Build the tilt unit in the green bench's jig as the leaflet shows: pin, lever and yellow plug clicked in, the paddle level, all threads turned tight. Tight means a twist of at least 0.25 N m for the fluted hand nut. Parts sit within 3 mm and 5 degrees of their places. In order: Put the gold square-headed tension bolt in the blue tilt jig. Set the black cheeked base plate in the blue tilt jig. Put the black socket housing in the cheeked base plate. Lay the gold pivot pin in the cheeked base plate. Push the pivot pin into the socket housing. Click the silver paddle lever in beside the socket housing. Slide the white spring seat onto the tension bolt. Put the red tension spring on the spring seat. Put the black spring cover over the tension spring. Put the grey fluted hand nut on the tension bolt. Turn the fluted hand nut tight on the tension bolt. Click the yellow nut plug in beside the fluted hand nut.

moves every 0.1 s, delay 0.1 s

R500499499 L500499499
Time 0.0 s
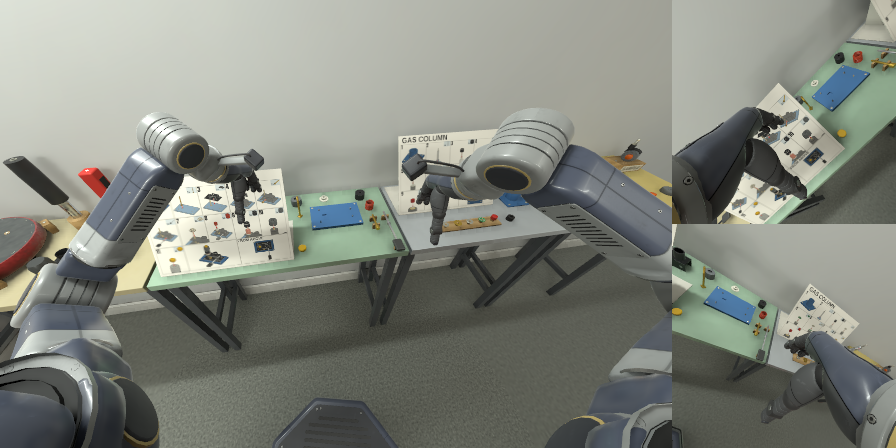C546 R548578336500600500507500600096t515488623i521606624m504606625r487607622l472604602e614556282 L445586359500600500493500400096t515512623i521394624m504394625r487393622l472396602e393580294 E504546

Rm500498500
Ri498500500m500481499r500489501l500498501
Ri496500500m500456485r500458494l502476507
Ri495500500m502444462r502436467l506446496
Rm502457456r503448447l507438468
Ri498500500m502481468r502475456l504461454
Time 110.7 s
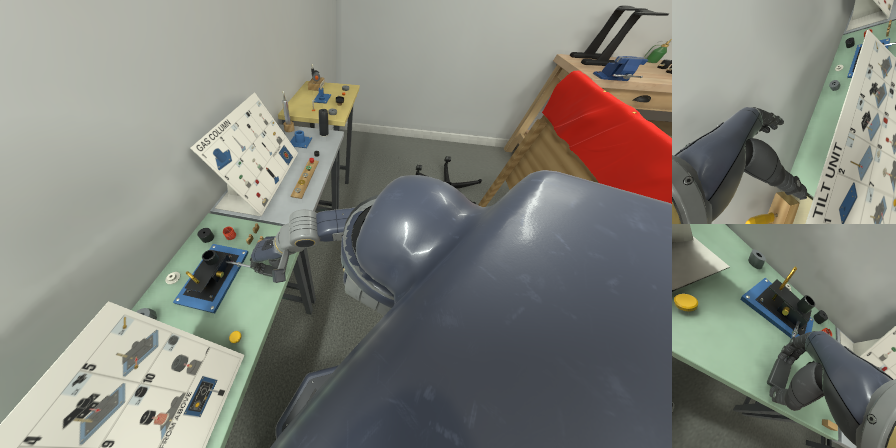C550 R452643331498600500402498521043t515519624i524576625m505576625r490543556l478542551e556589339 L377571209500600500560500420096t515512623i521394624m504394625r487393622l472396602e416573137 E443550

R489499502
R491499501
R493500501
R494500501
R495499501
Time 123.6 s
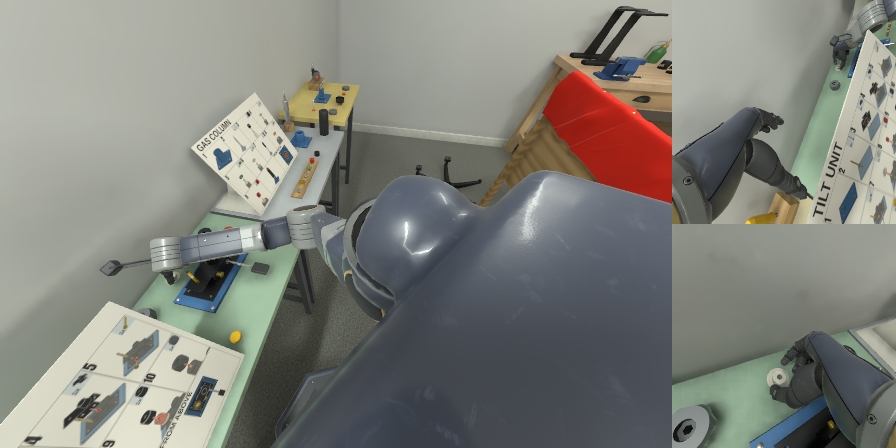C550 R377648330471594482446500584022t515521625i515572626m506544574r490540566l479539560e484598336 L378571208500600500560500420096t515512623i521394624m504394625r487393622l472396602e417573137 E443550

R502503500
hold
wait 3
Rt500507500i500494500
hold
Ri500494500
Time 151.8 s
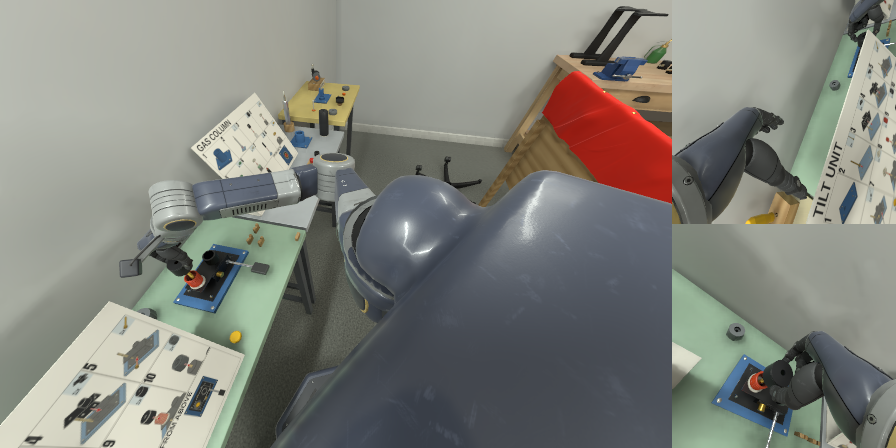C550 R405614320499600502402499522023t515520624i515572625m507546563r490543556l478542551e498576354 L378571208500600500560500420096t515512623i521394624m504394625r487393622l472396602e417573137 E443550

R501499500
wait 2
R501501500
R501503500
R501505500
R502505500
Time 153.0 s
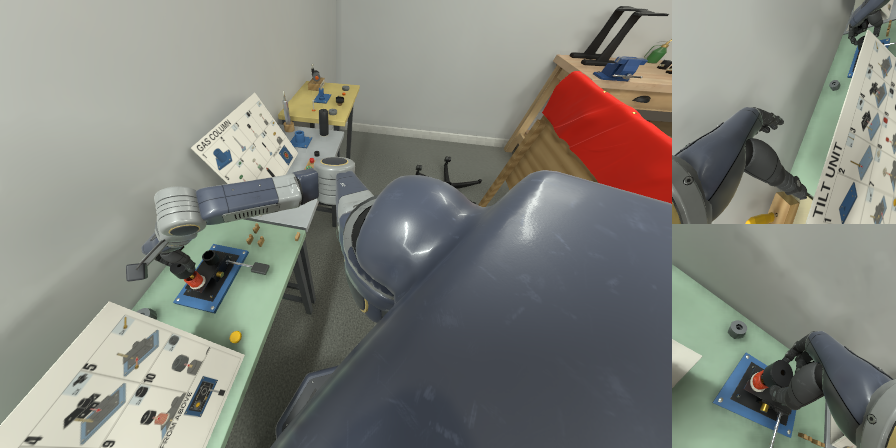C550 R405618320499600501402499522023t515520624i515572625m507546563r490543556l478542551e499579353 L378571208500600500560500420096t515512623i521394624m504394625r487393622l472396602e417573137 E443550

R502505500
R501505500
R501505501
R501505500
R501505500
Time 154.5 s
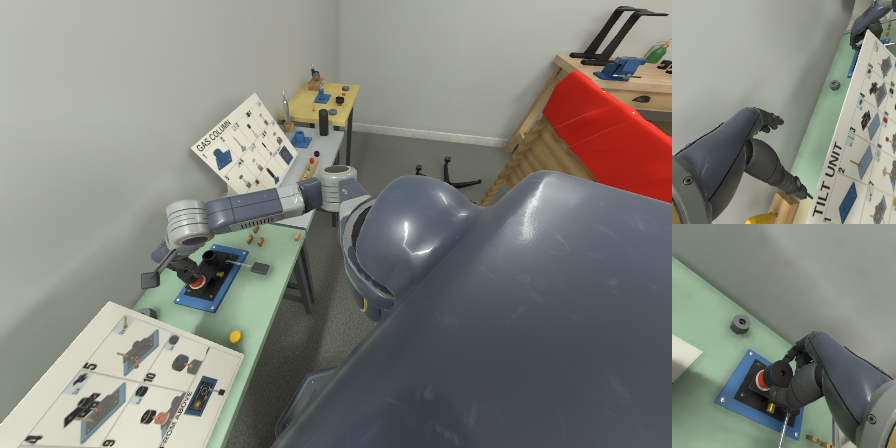C550 R405624320498600501402498522023t515520624i515571625m507546563r490543556l478542551e500583352 L377571209500600500560500420096t515512623i521394624m504394625r487393622l472396602e416573137 E443550

R502499499
hold
hold
R501496500
R501493500
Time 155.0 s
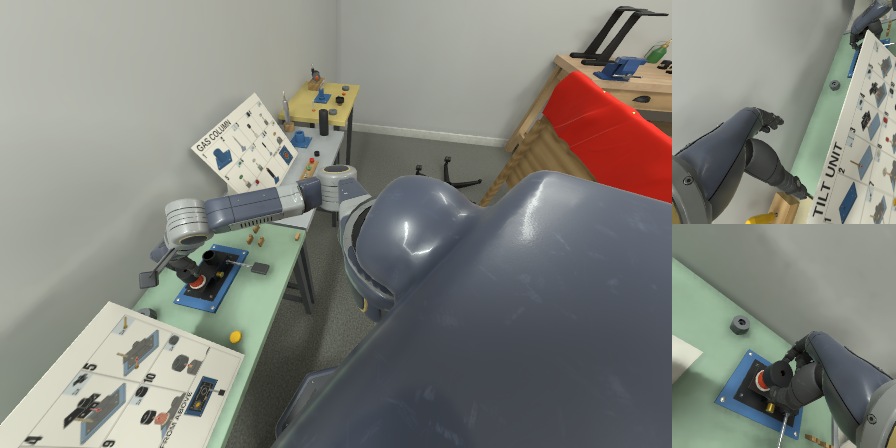C550 R405624320499600501402498522023t514520625i515571625m507546563r490543556l478542551e500583352 L378571208500600500560500420096t515512623i521394624m504394625r487393622l472396602e417573137 E443550

hold
hold
hold
R501499501
hold
hold
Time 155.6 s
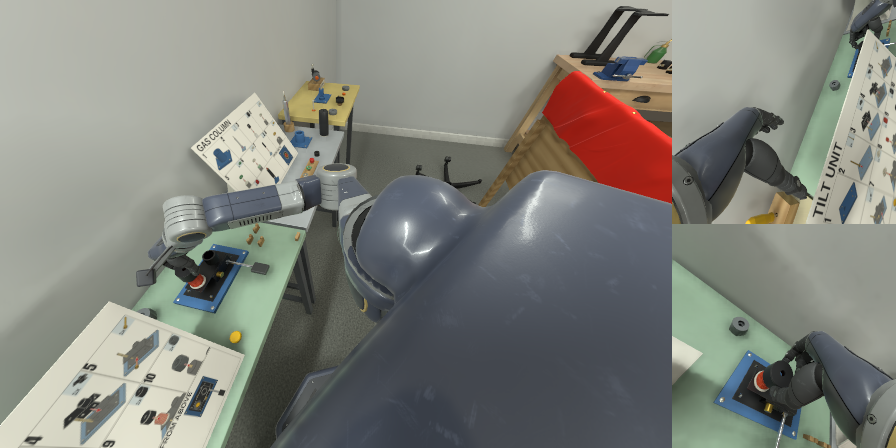C550 R405622320499600501402498522023t514520625i515571625m507546563r490543556l478542551e500582352 L378571208500600500560500420096t515512623i521394624m504394625r487393622l472396602e417573137 E443550

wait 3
R502500500
hold
Rt501515497
hold
hold
R501500500500500499500
R502501501499500498500
R502503501498500498500
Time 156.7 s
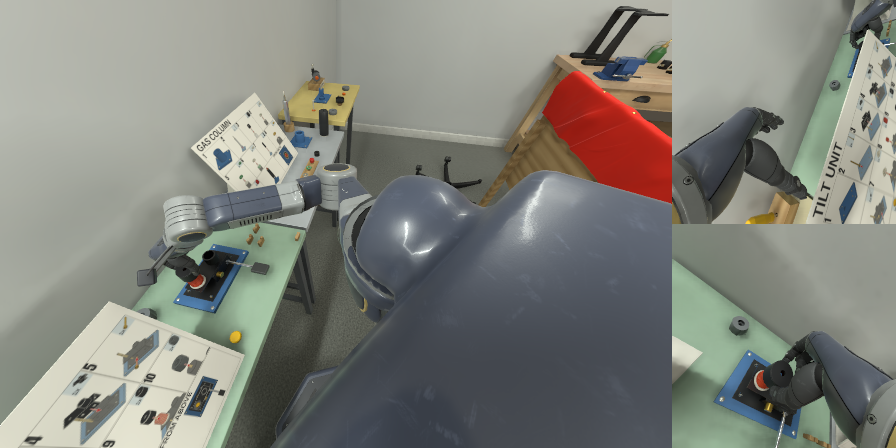C550 R405622320499600501402499522023t514520624i515571625m507546563r490543556l478542551e500582352 L378571208500600500560500420096t515512623i521394624m504394625r487393622l472396602e417573137 E443550

R502503501
R501503500
R501503500
R501504500
R501506500
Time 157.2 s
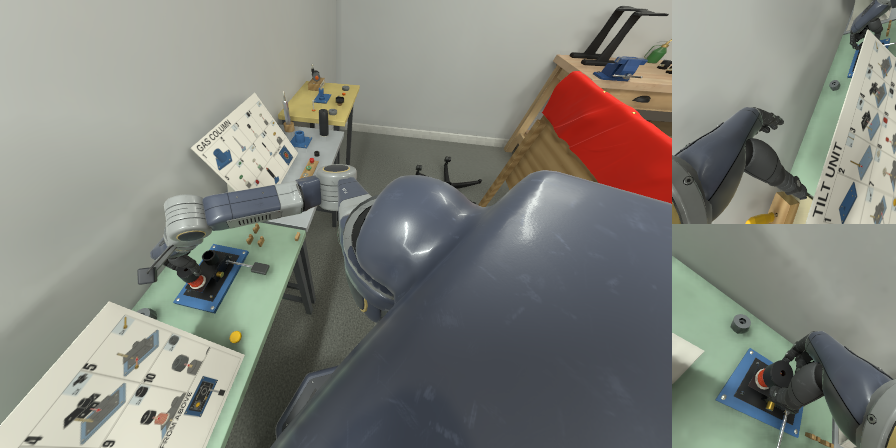C550 R405624321501600500402501522023t515520624i515571625m507546563r490543556l478542551e500583352 L378571208500600500560500420096t515512623i521394624m504394625r487393622l472396602e416573137 E443550

R501499500
hold
hold
hold
R502500500
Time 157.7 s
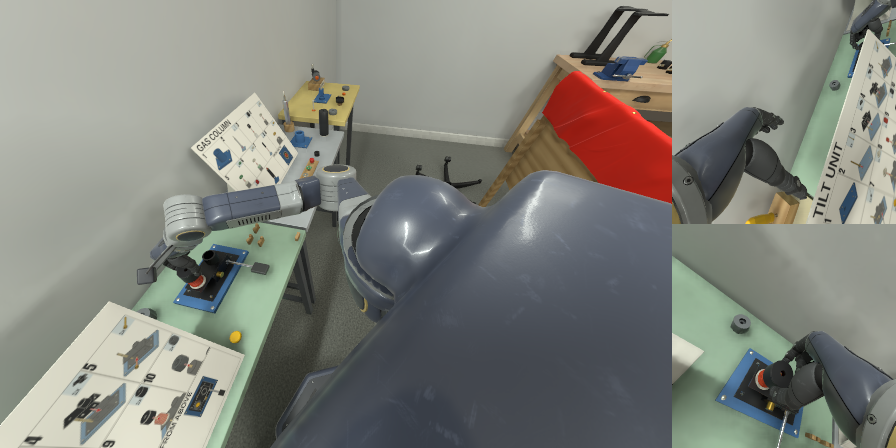C550 R405623320501600500402501522023t514520624i515571625m507546563r490543556l478542551e500583352 L377571209500600500560500420096t515512623i521394624m504394625r487393622l472396602e417573137 E443550

Rt502516497
R501499500
R501496500
R502495500
hold
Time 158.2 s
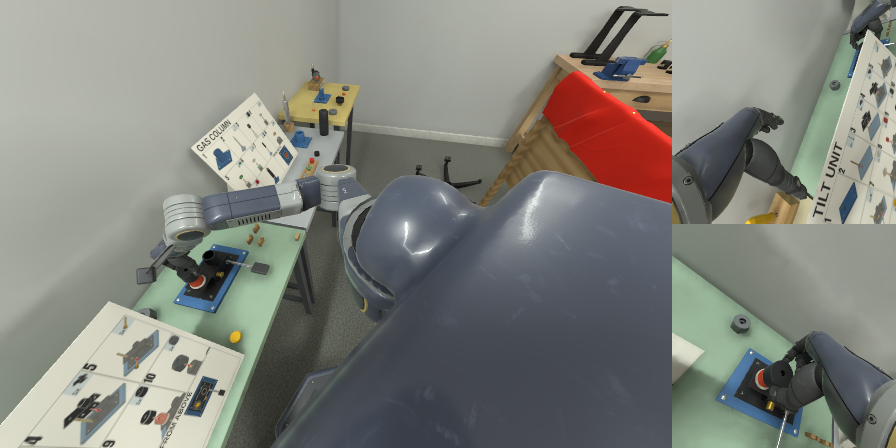C550 R405623321501600500402501522023t515520624i515571625m507546563r490543556l478542551e500582352 L378571208500600500560500420096t515512623i521394624m504394625r487393622l472396602e417573137 E443550

hold
hold
hold
hold
R500500500500500499500
R500502499500500498500
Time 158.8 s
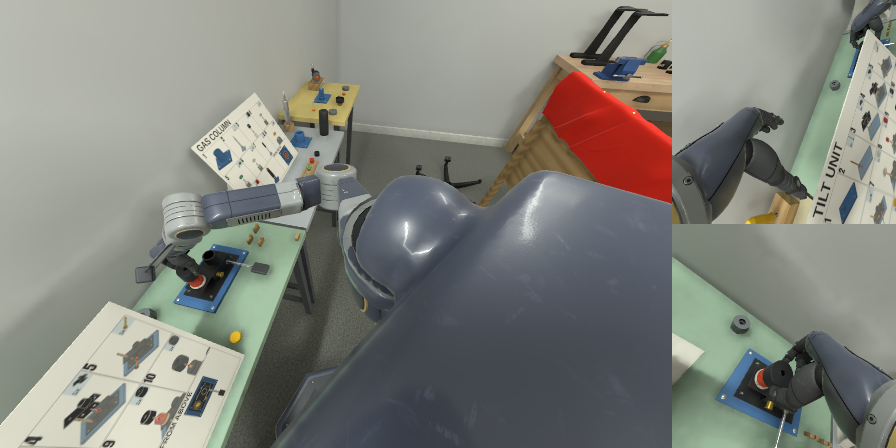C550 R406622320501600500402501522023t515520624i515571625m507546563r490543556l478542551e500582352 L378571208500600500560500420096t515512623i521394624m504394625r487393622l472396602e417573137 E443550

R500503499
R501503499500500499500
R501503500
R501504500
R502506500
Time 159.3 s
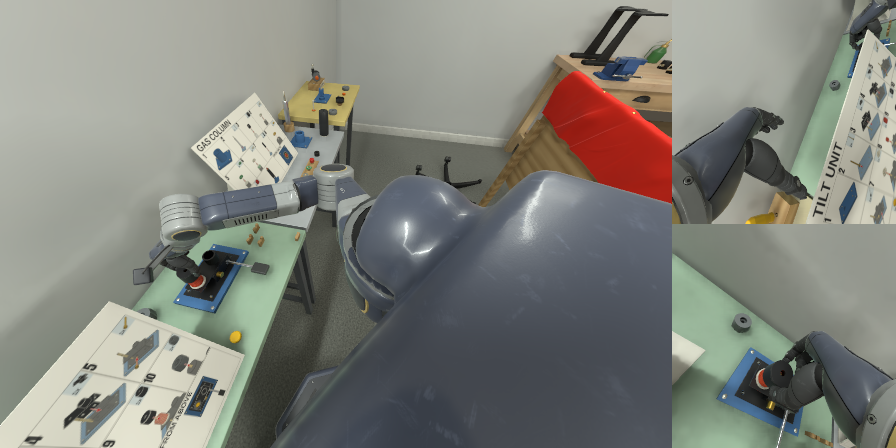C550 R405624320503600500402503522023t515520625i515571625m507546563r490543556l478542551e499582352 L378571208500600500560500420096t515512623i521394624m504394625r487393622l472396602e416573137 E443550

R501500500500500500500
hold
R501500501
hold
hold
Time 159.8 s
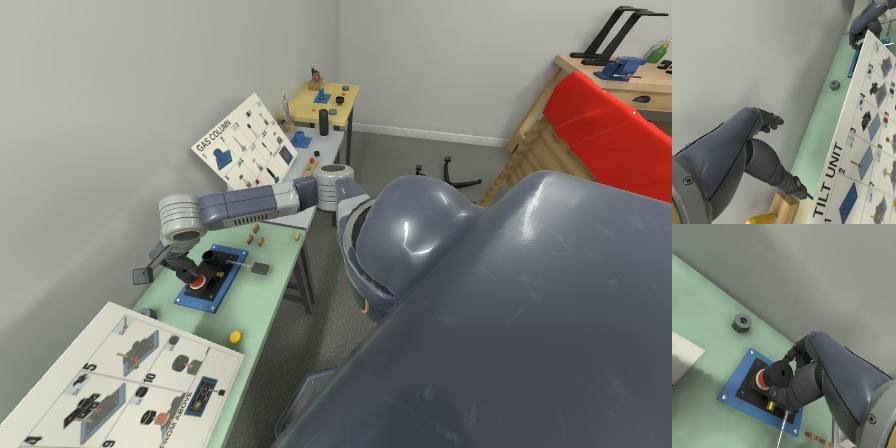C550 R405623320503600500402503522023t515520625i515571625m507546563r490543556l478542551e499582351 L377571209500600500560500420096t515512623i521394624m504394625r487393622l472396602e417573137 E443550

hold
R502498500
R502495500
hold
hold
hold
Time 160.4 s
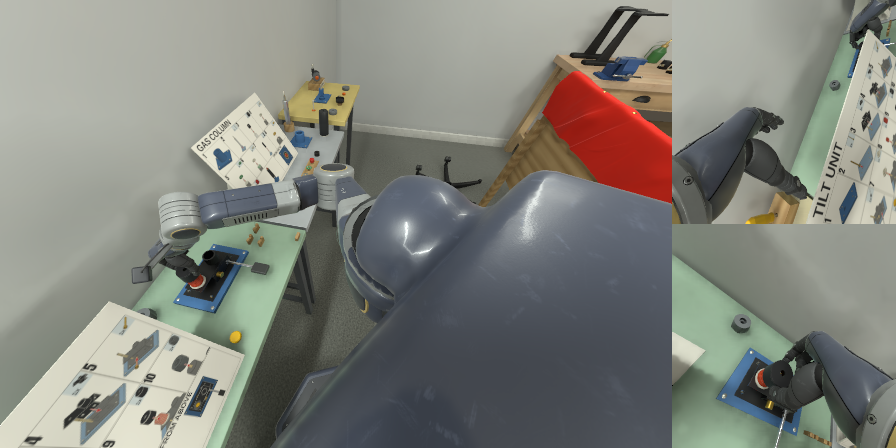C550 R405622320503600500402503522023t515520625i515571625m507546563r490543556l478542551e499582352 L378571208500600500560500420096t515512623i521394624m504394625r487393622l472396602e417573137 E443550

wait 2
R500500500501500501500
R500501500502500502500
R500502500502500501500
R501503501
R501503500
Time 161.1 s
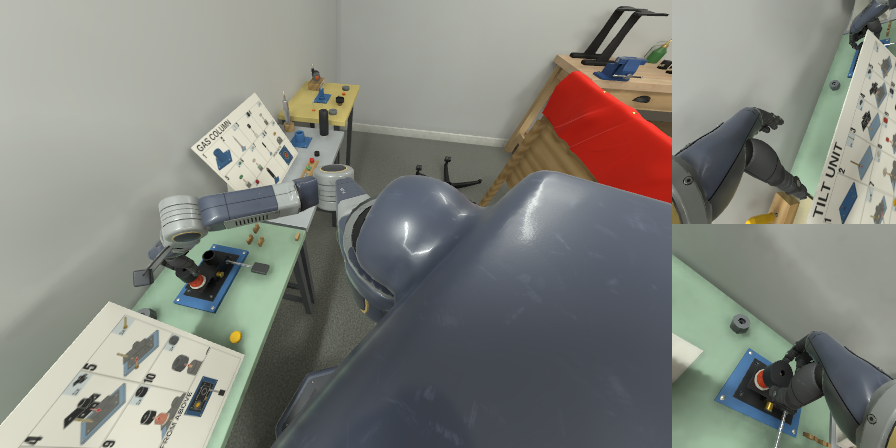C550 R405623320502600502402501522023t515520625i515571625m507546563r490543556l478542551e499582351 L378571208500600500560500420096t515512623i521394624m504394625r487393622l472396602e417573137 E443550

R501503500
R501503500
R501503500
R501503501
R501503500
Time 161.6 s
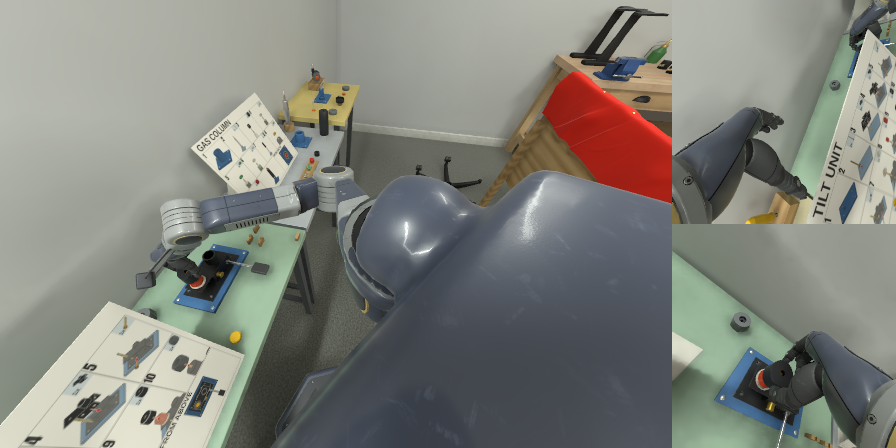C550 R405625320502600502402502522023t515520625i515571625m507546563r490543556l478542551e499583351 L378571208500600500560500420096t515512623i521394624m504394625r487393622l472396602e417573137 E443550

R502503500
R502504500
R501504500
R501504500
R501504500
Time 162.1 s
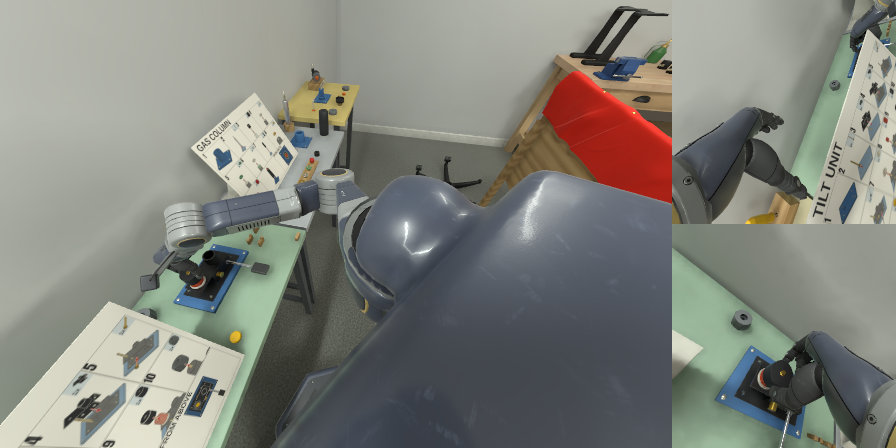C550 R405628321502600502402502522023t515520625i515571625m507546563r490543556l478542551e499585351 L378571208500600500560500420096t515512623i521394624m504394625r487393622l472396602e417573137 E443550

R501504500
R501505500
R501505500
R501503500
hold
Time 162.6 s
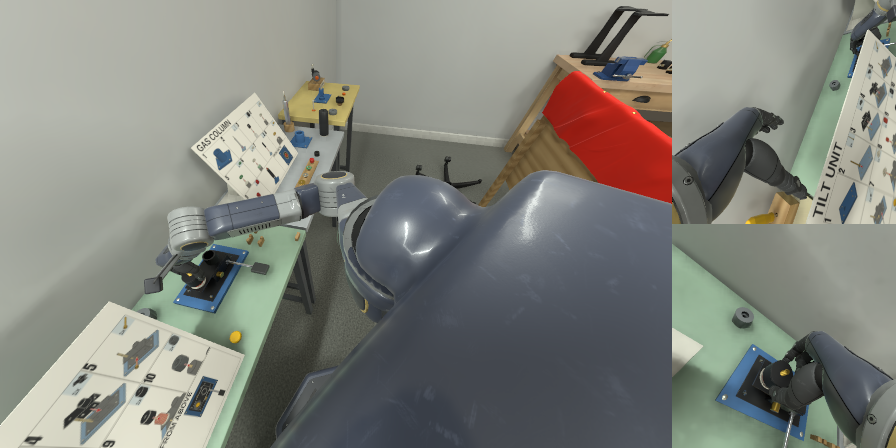C550 R405630321502600502402502522023t515520625i515571625m507546563r490543556l478542551e500586350 L378571208500600500560500420096t515512623i521394624m504394625r487393622l472396602e417573137 E443550

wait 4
Rt500508499i501493499
Rt499500500i500499500
Rt500498500i500501500
Rt500497500i500503500
Rt500497500i500504500
R502500500t500493500i500508500m500499503r500499502l500499501
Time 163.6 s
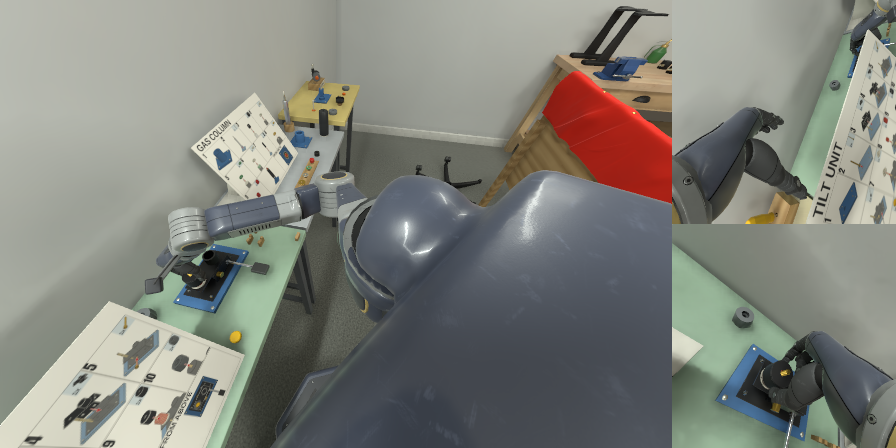C550 R405630321502600502402502522028t515517625i515574625m507546563r490543556l478542551e500586350 L378571208500600500560500420096t515512623i521394624m504394625r487393622l472396602e417573137 E443550

Ri500508500m500499506r500496503l501498505
Rt500496500r500499505l500499504
Rm500500506r500499504l501498504
Rm500500505r500501505l500499504
Rm500499505r500499505l501499504
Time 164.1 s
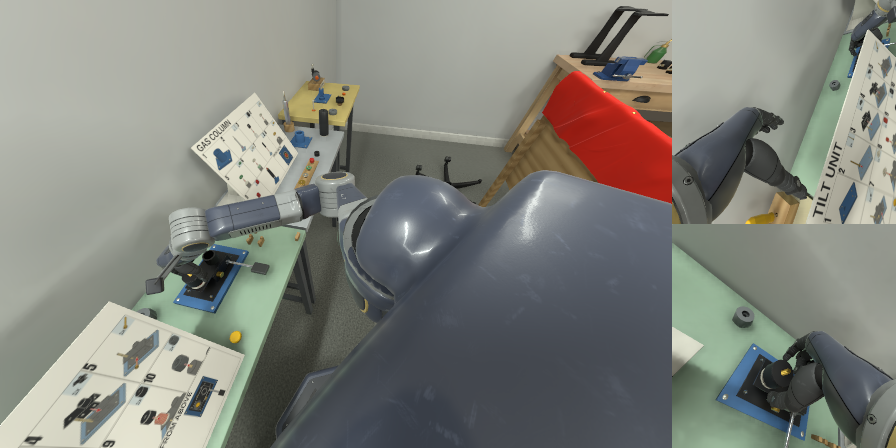C550 R405630321502600502402502522037t515511625i515582625m507544570r490541561l478539555e500586350 L378571208500600500560500420096t515512623i521394624m504394625r487393622l472396602e417573137 E443550

Rr500499504
R501496500r500500502
R501490500r500500501l500500501e498493503
R501482500e496488504
R501473500e495486504
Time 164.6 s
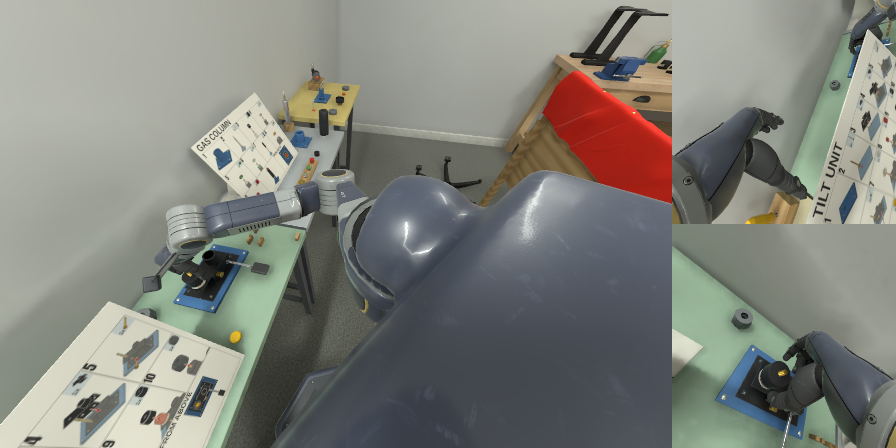C550 R405626321502600502402501522037t515511625i515582625m507543574r490540566l479539559e499583351 L378571208500600500560500420096t515512623i521394624m504394625r487393622l472396602e417573137 E443550

R501476500e496487504
R501488499e497494502
hold
hold
hold
Ri501502500m500500501
